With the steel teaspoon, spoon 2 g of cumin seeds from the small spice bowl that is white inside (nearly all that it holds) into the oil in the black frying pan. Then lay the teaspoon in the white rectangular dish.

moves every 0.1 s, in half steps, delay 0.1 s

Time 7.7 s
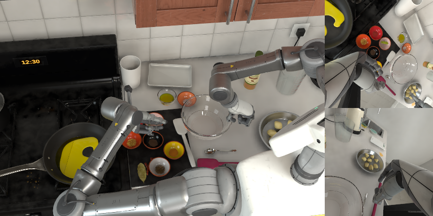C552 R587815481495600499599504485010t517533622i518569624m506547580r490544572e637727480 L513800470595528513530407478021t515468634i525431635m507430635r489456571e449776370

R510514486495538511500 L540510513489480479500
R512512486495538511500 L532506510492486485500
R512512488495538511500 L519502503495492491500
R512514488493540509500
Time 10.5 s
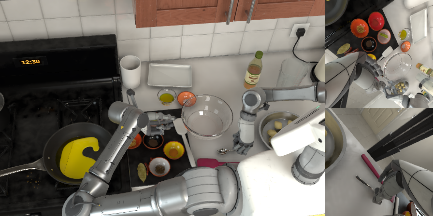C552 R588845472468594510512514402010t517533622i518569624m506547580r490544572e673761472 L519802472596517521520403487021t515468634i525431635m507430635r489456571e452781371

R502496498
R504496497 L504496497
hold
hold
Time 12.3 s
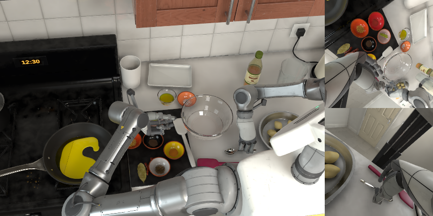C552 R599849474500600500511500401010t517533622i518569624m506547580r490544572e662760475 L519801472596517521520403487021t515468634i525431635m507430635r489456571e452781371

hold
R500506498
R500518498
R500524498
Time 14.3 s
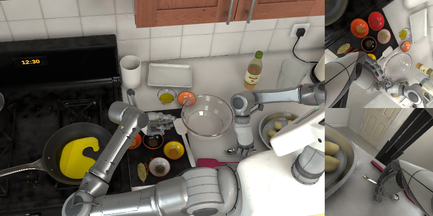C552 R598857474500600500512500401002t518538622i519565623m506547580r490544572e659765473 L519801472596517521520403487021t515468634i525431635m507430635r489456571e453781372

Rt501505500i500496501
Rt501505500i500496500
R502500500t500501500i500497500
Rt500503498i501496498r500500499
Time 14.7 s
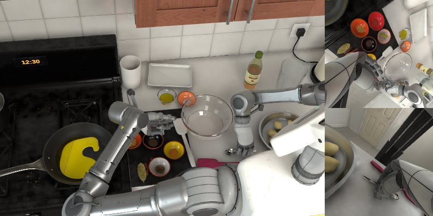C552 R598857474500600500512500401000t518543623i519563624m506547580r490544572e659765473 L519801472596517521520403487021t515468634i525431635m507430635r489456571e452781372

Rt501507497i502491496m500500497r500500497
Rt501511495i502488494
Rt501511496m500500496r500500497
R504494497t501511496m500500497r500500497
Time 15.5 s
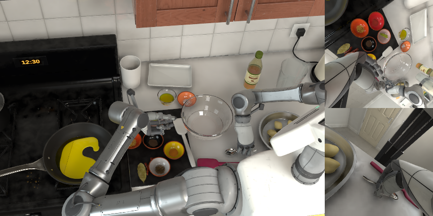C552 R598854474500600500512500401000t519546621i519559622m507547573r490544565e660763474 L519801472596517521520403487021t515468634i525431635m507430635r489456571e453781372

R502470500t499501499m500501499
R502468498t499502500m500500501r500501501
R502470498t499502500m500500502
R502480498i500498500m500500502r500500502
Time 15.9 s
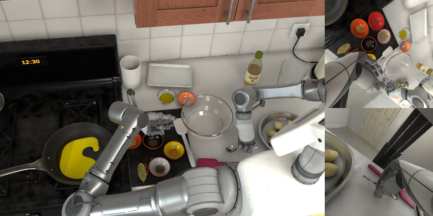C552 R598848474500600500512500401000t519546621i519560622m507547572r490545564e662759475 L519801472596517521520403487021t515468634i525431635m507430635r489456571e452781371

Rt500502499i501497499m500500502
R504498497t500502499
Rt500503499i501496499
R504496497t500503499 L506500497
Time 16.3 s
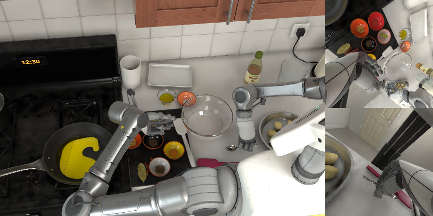C552 R598847474500600500512500401000t519546622i520560623m507547574r490545566e662759475 L519801472596517521520403487021t515468634i525431635m507430635r489456571e452781371

R502484498t500503499 L525508494
R502468498t500504499 L550518493
R504454497 L576526491
R502444500 L589532490
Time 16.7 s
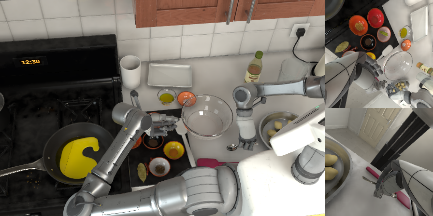C552 R598843474500600500512500401000t519546622i520559624m507547574r490545566e664756476 L525804472596517521520403487022t515468634i525431635m507430635r489456571e455786373

R498440500500504502500 L590530494
R494444501498508502500 L583524499
R488452502496516503500 L571516504
R480462505494524503500 L562512508
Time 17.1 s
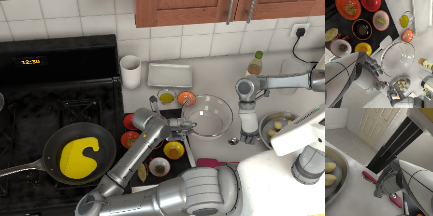C552 R597831474499600500508500400000t519546622i520560624m507547574r490545566e666750477 L543810471596517521520403487022t515468634i525431635m507430635r489456571e463794378

R475472508493530505500 L550506509
R471480508493536507500 L539504507
R469484508493538507500 L522502501
R469484508493538507500
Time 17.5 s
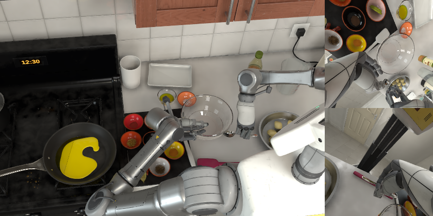C552 R591826476495600496486495401000t519546622i520560624m507547574r490545566e668751477 L552812474596517521520403487022t515468634i525431635m507430635r489456571e467798382

R469482508493538507500
R471482508493538509500
R469482508493538509500
R471484508493538509500
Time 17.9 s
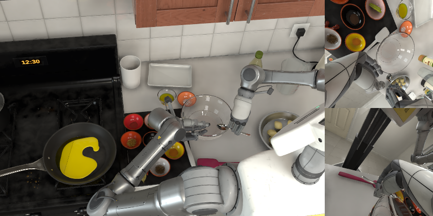C552 R584823478489599492460489409000t519546622i520560624m507547574r490545566e672754475 L552812473596517521520403487022t515468634i525431635m507430635r489456571e467798382

R469484506493538507500
R469482506493538507500
R469482508493540509500
R471482508493540509500
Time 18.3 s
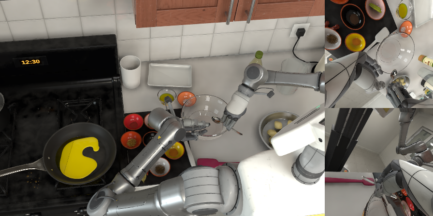C552 R577819480483598491438482424000t519546622i520560624m507547574r490545566e675756474 L552812473596517521520403487022t515468634i525431635m507430635r489456571e467798382

R471484506493538509500
R469482506493538507500
R469484506493538507500
R469484506495538507500
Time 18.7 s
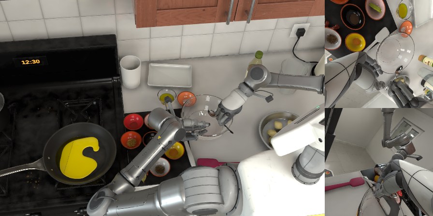C552 R570816482476597491421475445000t519546622i520560624m507547574r490545566e678757473 L552812473596517521520403487022t515468634i525431635m507430635r489456571e467798382

R471484506495538509500
R473484506495534509500
R478486503495528507500
R484490500497522505500
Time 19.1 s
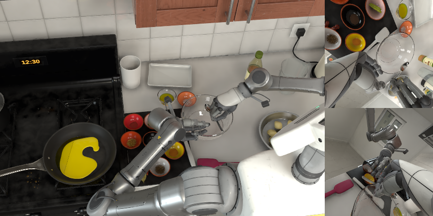C552 R563813484469595494411469467000t519546622i520560624m507547574r490545566e680757472 L552812473596517521520403487022t515468634i525431635m507430635r489456571e467798382

R490494499
R498496498500504502500
hold
hold
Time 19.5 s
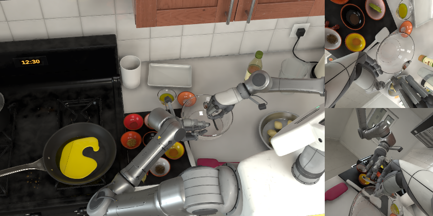C552 R561812484468594495409467475000t519546622i520560624m507547574r490545566e680757472 L552812473596517521520403487022t515468634i525431635m507430635r489456571e467798382

hold
hold
L514502500504496499500
L526504500506490497500
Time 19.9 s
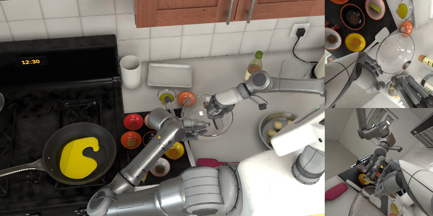C552 R561812484467594495409467475000t519546622i520560624m507547574r490545566e680757472 L553812474596517522520403486022t515468634i525431635m507430635r489456571e468799382

L536504501505488495500
L538504501505488493500
L533504502
L527502502502494498500
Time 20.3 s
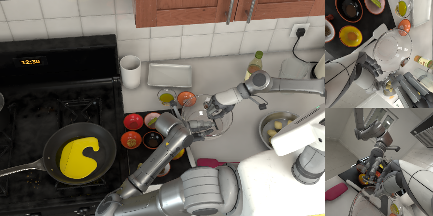C552 R561812484467594495409467474000t519546622i520560624m507547574r490545566e680757472 L560813475595513530518403485022t515468634i525431635m507430635r489456571e475805380

L521500503
L514500502
L508500501
hold
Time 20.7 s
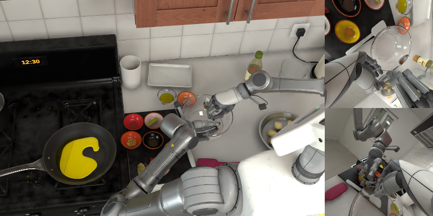C552 R561812484467594495409467475000t519546622i520560624m507547574r490545566e680757472 L563813476594512531518403485022t515468634i525431635m507430635r489456571e477807381

hold
Lt500498500i500501500m500501500
Lt501494500i500504500m500505500
hold
Rt501505498i500495498 L502498498t501495500i500504500m500505500
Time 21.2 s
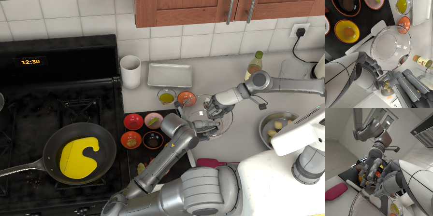C552 R561812484467594495409467474000t519546622i520560624m507547574r490545566e680757472 L563813476594512531518403485013t516464634i526434635m507434635r489456571e477807381

Lt501496500i500505500m500505500
Lt501496500m500505500
Lt501496500i500505500m500505500
Lt501496500i500505500m500505500
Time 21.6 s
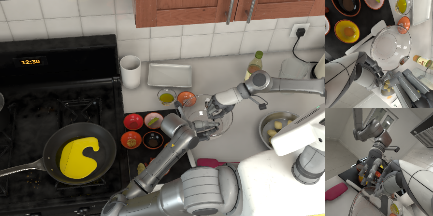C552 R561812484467594495409467474000t519546622i519559624m507547574r490545566e680757472 L563813476594512531518403485003t517459634i526439635m507440635r489456571e477807381

Lt500499500i500505500m500505500
Li500502500m500500499
Lt500495498i499501499m500501499r500500499
Lt501489496i499503498m500503498r500500497
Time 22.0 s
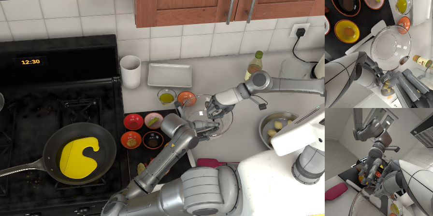C552 R561812484467594495409467475000t519546622i519559624m507547574r490545566e680757472 L563813476594512531518403485000t517458634i526443635m507443635r489456571e477807381

Lt501486495i499505498m500505498
Lt501488496i499505498r500500497
Rt501506497i501493497m500500499r500500499 Lt500491497i499506498r500500497
Lt500494498i499504498
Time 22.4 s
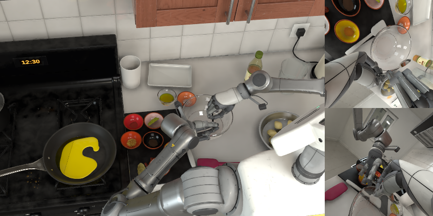C552 R561812484467594495409467475000t519546622i519560624m507547574r490545565e680757472 L563813476594512531518403485000t518452633i525444634m507446634r489456567e478807381

Rt501508497i502491496m500500498r499500498 Lt500498500i500501500m500501500r500500501
Rt501509496i502491495m500501498 Lt500501500i500499500m500499500
Li500498501r500500502
Rt501510495i502489494m500501498r500501498 Lt500500499i500498500m500499500
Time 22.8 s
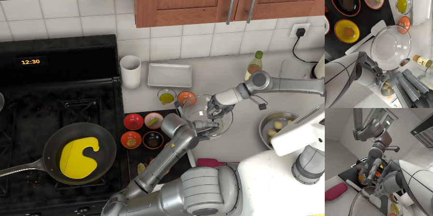C552 R561812484467594495409467475000t519546622i519560624m507548571r489545564e680757472 L563813476594512531518403485000t518455633i525443635m507445634r489456568e478807381

Rt501508496i501492496 Lt500500499m500498500
Rt501505498i501494498m500499500r501500500 Lt500502499i500497499m500496500
Rm500499502r500499502 Lt499508500i500493500m500491500r500500501
Lt498512501i500492501m500490501r500500502
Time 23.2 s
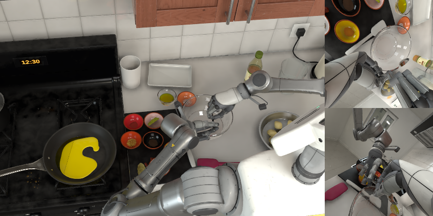C552 R561812484467594495409467475000t519546623i519559624m507547571r489545563e680757472 L563813476594512531518403485002t517458633i525439634m507440634r489456568e477807381

Li500493501r500500502
Rm500500502r500500502 Lt499504501m500496501r500500502
hold
hold
L495498495
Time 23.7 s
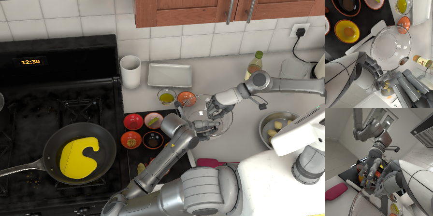C552 R561812484467594495409467475000t519546623i520559624m507547574r489545566e680757472 L563813476594512531518403485018t516467634i525432635m507433635r489456571e477807381

L489496493
hold
hold
hold
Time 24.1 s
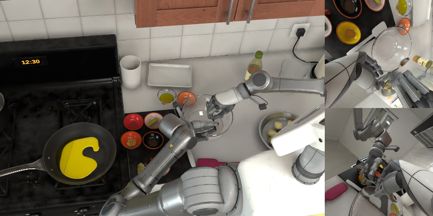C552 R561812484467594495409467474000t519546623i520559624m507547574r489545566e680757472 L561813475594512531518403485018t516467634i525432635m507433635r489456571e476807380

L500498500500510500500
L500500502498520500500
L499500504498526502500
L499498504498524502500
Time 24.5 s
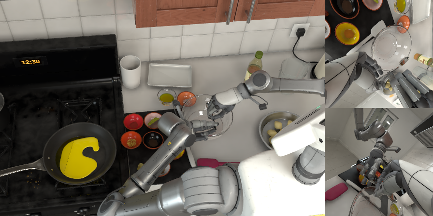C552 R561812484467594495409467475000t519546623i520559624m507547574r489545566e680757472 L561813475597513523516403484018t516467634i525432635m507432635r489456571e473803385

L500498502498514500500
L502498498498506500500
hold
hold
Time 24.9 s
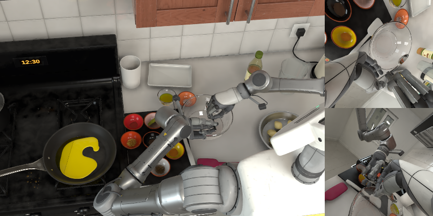C552 R561812484467594495409467474000t519546623i520559624m507547574r489545566e680757472 L561814475598513514515403484018t516467634i525432635m507432635r489456571e472801388

hold
Lt501497500i500503500m500503500
Lt501495500i500505500m500504500
Lm500504500
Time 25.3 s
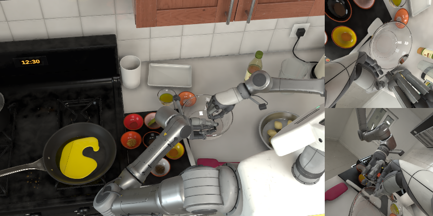C552 R561812484467594495409467474000t519546623i520559624m507547574r489545566e680757472 L561814475598513514516403484015t516465634i525434635m507434635r489456571e472801388

Lt501496500i500505500m500504500
Lt501496500i500505500m500504500
Li500505500m500504500
Lt501496500i500505500m500505500
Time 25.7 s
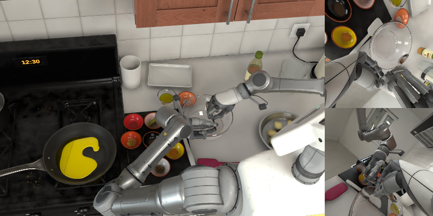C552 R561812484467594495409467474000t519546623i520559624m507547574r489545566e680757472 L561813475598513514516403484004t517460634i525440636m507439635r489456571e472801388

Lt500498500i500505500m500505500
Lt500499500i500501500m500499500
Lt500495498i499502498m500500499r500500499
Lt501491497i499504498m500502498r500500497
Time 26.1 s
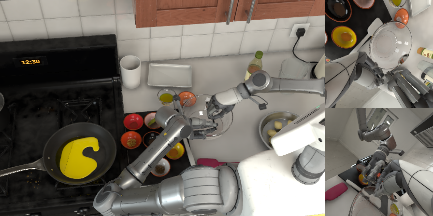C552 R561812484467594495409467474000t519546623i520559624m507547574r489545566e680757472 L561813475598513514516403484001t517459635i526443636m507442635r489456571e472801388

Lt501490497i499505498
Lt501491497r500500497
Lt501490496i498506497m499504498r500500497
Lt501489496i498507497r500500497
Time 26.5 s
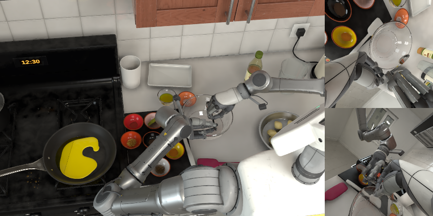C552 R561812484467594495409467475000t519546623i520559625m507547574r489545566e680757472 L561813475598513514516403484000t517457634i526443635m507443634r489456567e472801388

Lt501489496r500500497
Lt501489497r500499497
Lt501489497r500499497
Lt501489497r500499497
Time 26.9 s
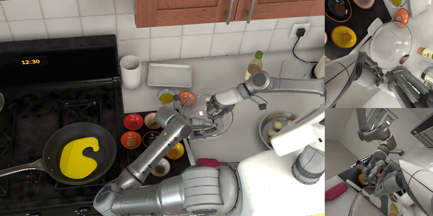C552 R561812484467594495409467475000t519546623i520559625m507547574r489545566e680757472 L561813475598513514516403484000t517457634i525443635m506444634r489456563e472801388

Lt500489496r500499498
Rt500503499i500497499 Lt500489496
Rt500501500i500499500 Lt500489496r500498499
Rt500499500i500501500 Lt500489496
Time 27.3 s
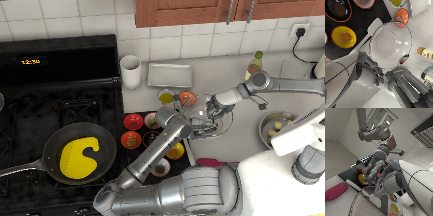C552 R561812484467594495409467474000t519546623i519559625m507547574r489545566e680757472 L561813475598513514516403484000t517457634i526443635m506443634r489455561e472801388

Lt500489496
Rt500498499i500502499m500500501 Lt500489496
Rt500496500i500503500r500500501 Lt500489496
Rt499492500i499506500m500500502r500499502 Lt500489496
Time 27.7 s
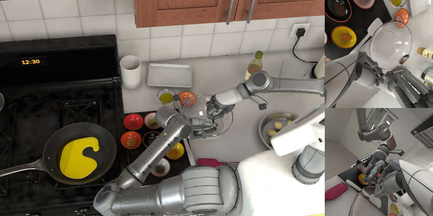C552 R561812484467594495409467474000t519544623i519561624m507547574r489545566e680757472 L561813475598513514516403484000t517457634i526443635m506443634r489453560e472801388

Rt499490500i499508500m500499503r500499504 Lt500489496
Rt498490499i498509499m500500504 Lt500490496
Rt499492499i499507499r500500503 Lt500490496
Ri499503500m500500503 Lt499489496
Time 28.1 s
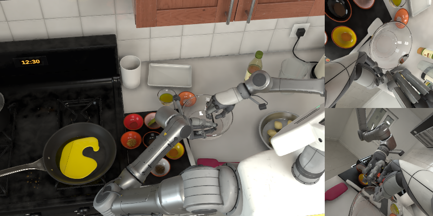C552 R561812484467594495409467474010t517533622i518570624m507547578r489544570e680757472 L561814475598513514516403484000t517457634i526443635m506443634r489453560e472801388

Rt500498500 Lt499489497
R502494498 Lt499489497
R504488497 Lt499489497
R508478499 Lt499489496
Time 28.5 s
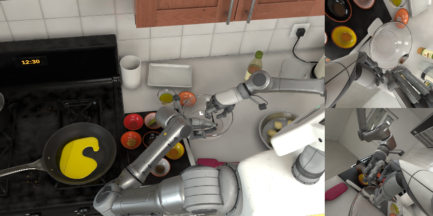C552 R561812484467594495409467474014t516530622i517572624m507547580r489544571e680756472 L561814475598513514516403484000t517457634i526443635m506443634r489453560e472801388

R514468498 Lt499489496
R516460500 Lt499489496
R516456500 Lt499490496
R514462500 Lt499490496
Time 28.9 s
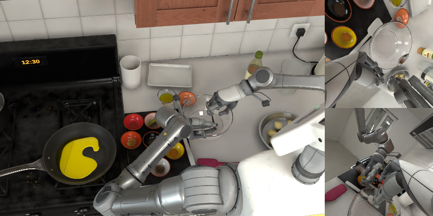C552 R564805485467594495409467475014t516530622i517572624m507547580r489544571e683751473 L561813475598513514516403484000t517457634i526443635m506443634r489453560e472801388

Lt499490496
Lt499489496
Lt499489496
Lt499490497
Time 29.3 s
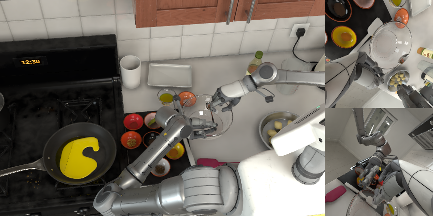C552 R565802485467594495409467474014t516530622i517572624m507547580r489544571e684749473 L561814475598513514516403484000t517457634i526443635m506443634r489453560e472801388

R508490497 L493498491499502504500t498490496
R520476499 L479498477495504509500t498490496
R538468501 L460496461490506516500t498489496
R561470500 L444498449487506520500t498489497
